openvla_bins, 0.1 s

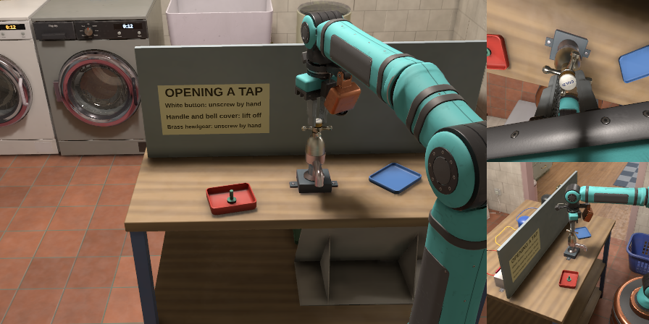R 182 -104 1330, 1 85 52, 87 -27 42, 22. Camera 1646, -2 -86 -52

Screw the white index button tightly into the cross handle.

128 128 128 128 128 128 30
